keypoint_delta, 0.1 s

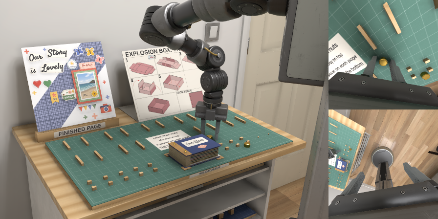R 605 130 1012, 0 100 0, 95 0 -30, 110. L 185 580 1232, 0 100 0, 97 0 -24, 38. Base. Camera 1448, 1 37 93, 100 -3 0

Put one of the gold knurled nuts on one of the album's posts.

R500500500 L500500500476500505524500494 B500500500
